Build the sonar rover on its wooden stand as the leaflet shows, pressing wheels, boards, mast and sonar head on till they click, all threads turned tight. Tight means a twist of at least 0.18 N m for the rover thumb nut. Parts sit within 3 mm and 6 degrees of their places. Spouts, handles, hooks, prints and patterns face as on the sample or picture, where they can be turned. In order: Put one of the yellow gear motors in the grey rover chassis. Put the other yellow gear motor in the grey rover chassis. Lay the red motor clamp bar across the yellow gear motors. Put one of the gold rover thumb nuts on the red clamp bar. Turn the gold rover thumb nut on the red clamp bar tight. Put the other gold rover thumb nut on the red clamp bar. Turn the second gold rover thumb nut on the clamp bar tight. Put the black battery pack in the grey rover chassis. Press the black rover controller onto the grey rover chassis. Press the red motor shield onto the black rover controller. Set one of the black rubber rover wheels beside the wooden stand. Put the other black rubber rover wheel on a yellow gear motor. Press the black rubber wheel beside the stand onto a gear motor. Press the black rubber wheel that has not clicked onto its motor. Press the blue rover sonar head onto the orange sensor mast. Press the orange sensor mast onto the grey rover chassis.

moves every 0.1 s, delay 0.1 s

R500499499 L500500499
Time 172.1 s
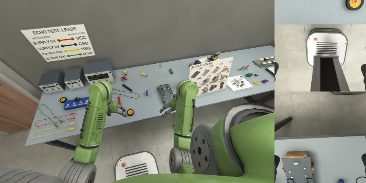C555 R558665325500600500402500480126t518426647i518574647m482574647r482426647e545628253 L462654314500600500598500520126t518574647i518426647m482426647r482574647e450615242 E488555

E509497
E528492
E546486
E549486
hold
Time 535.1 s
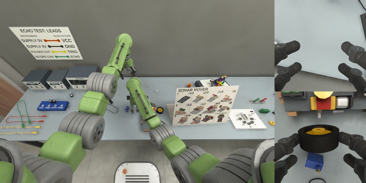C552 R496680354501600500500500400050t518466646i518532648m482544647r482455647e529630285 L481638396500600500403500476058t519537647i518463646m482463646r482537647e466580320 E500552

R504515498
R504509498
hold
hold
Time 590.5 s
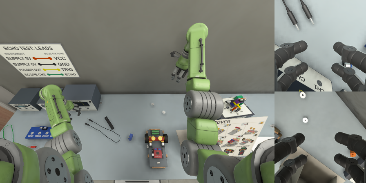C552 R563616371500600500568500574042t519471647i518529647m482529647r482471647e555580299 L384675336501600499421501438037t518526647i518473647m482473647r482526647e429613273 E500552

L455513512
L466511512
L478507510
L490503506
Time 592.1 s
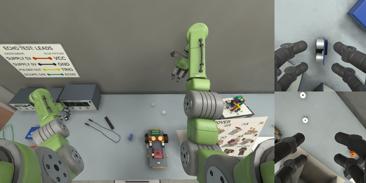C552 R563616371500600500568500574042t519471647i518529647m482529647r482471647e556580298 L360691340501600499421500438037t518526647i518473647m482473647r482526647e412615284 E500552

L501510499
L501504499
hold
hold
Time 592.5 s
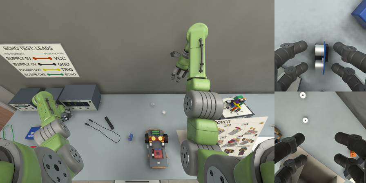C552 R563616371500600500568500574042t519471647i518529647m482529647r482471647e556580298 L360695340500600500421500438037t518526647i518473647m482473647r482526647e412616284 E500552

hold
hold
hold
L502498499
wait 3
Lt500494500i500506500m500506500r500495500
hold
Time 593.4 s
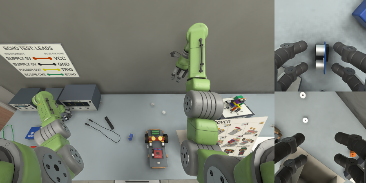C552 R563616371500600500568500574042t519471647i518529647m482529647r482471647e556580298 L360694340500600500421500438036t518526647i518473647m482473647r482526647e412616284 E500552

Lt500494500i500506500m500506500r500495500
L501499499t500494500i500506500m500506500r500495500
Lt500494500i500506500m500506500r500495500
Lt500494500i500506500m500506500r500495500
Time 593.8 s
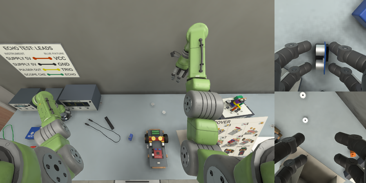C552 R563616371500600500568500574042t519471647i518529647m482529647r482471647e556580298 L360695340500600500421500438020t518517647i518481647m482481647r482520647e412616284 E500552

Lt500494500i500506500m500506500r500495500
L501499499t500494500i500506500m500506500r500495500
Lt500499500i500502500m500506500r500495500
Lt500498499i500503499m500502499r500499500
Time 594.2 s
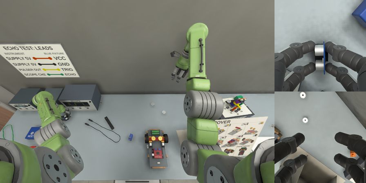C552 R563616371500600500568500574042t519471647i518529647m482529647r482471647e556580298 L360694340500600500421500438011t518512648i518485648m482487648r482514647e412616284 E500552

Lt500493497i500510496m500508496r500493497
Lt500488495i500516493m500513493r500487494
Lt500486494i500519491m500517492r500483492
hold
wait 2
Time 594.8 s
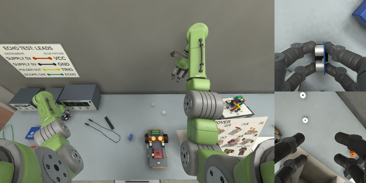C552 R563616371500600500568500574042t519471647i518529647m482529647r482471647e556580298 L360695340500600500421500438008t518511647i518487647m482489646r482513646e412616284 E500552

R508506498500504500500 L501491499
R517515497500510500500 L503484498
R528526495500520500500 L511479495
R536533495500528500500 L522479491e517506488
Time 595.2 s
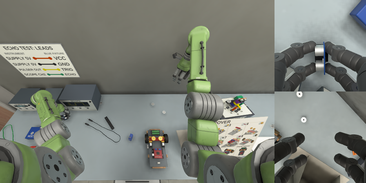C552 R569622370500600500577500563042t519471647i518529647m482529647r482471647e559584298 L362690339500600500421500438008t518511647i518487647m482489646r482513646e415616282 E500552

R541538494500536500500 L534482489e524510484
R542539494501540500500 L541486489e527511483
R542538495501541500500 L538491491499500499500e523507486
R542539495500539500500 L528495494e516504491
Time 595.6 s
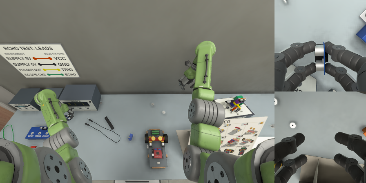C552 R585638369499600500599501514042t519471647i518529647m482529647r482471647e565594297 L376684336499600500421500438008t518511647i518487647m482489646r482513646e425621275 E500552

R541538495500535499500 L515497497e508500496
R541539494501531499500
R541538494501527499500
R541538493501523499500
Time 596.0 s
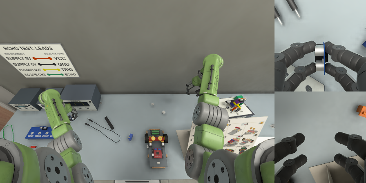C552 R602654367499600500595501469042t519471647i518529647m482529647r482471647e572600296 L380683335500600500421500438008t518511647i518487647m482489646r482513646e427620274 E500552

R541538492500520499500
R541538492500518499500e520514503 Le499499501
R540537493501515499500
R537534493501512499500
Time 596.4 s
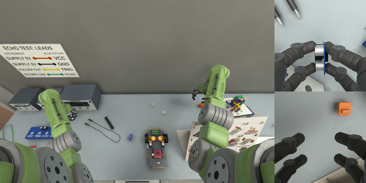C552 R619669364499600499584500445042t519471647i518529647m482529647r482471647e581604297 L380682335500600500421500438008t518511647i518487647m482489646r482513646e427619274 E500552

R529525495501508499500
R519517496501505499500
R509508498
hold
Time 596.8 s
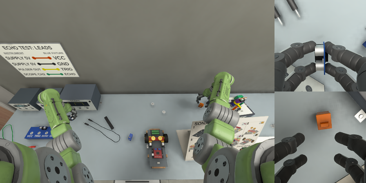C552 R628678362500600500579500438042t519471647i518529647m482529647r482471647e586604298 L379682335500600500421500438008t518511647i518487647m482489646r482513646e426619274 E500552

hold
hold
hold
L500500499
R500499500 L499500499
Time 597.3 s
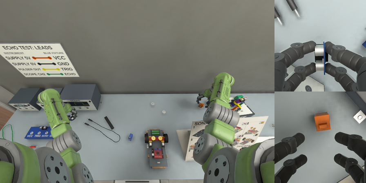C552 R628678363500600500579500439042t519471647i518529647m482529647r482471647e586605298 L380682335500600500421500438008t518511647i518487647m482489646r482513646e427619274 E500552

L499500499
hold
R499499499
hold
R500500499
R503502500500497500500
